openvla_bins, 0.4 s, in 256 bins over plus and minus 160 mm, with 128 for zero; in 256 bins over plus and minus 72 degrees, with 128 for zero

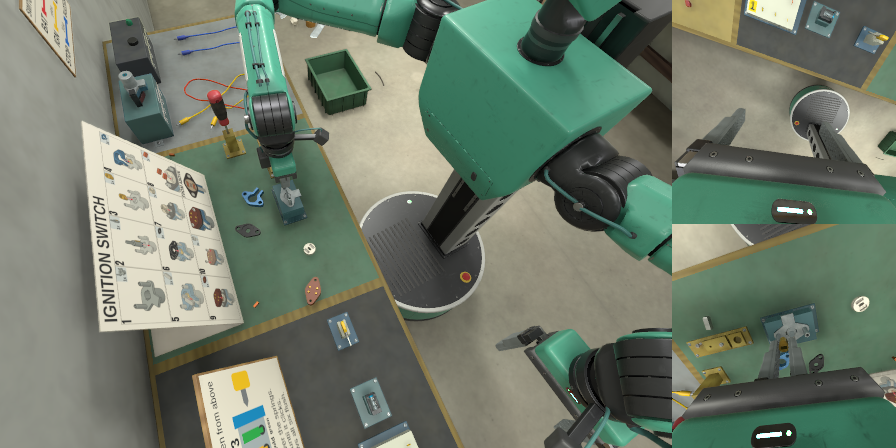R -123 -107 790, -4 44 90, 29 87 -41, 14. L 281 226 468, -3 44 90, -49 -79 37, 110. Base. Camera 765, 3 -44 -90

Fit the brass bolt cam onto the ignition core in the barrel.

130 139 133 128 125 122 24 128 128 128 128 128 128 255 128 128 128
